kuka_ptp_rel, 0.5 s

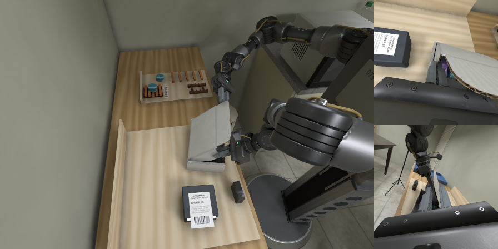R joints 71 52 -98 98 7 44 28, 525 -130 1130, 0 100 0, 74 0 68, 18. L joints 107 -2 -126 119 -74 -41 36, 544 76 1047, 71 0 -70, 2 -100 3, 2. Torso joints 837. Base. Camera 634 435 1680, 5 -61 -79, -100 -9 1

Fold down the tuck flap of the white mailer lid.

R: PTP_REL {A1 -0.17, A2 -0.89, A3 0.29, A4 0.29, A5 -0.22, A6 -1.16, A7 -0.10}
R: GRIP(17.4)
L: GRIP(0.5)
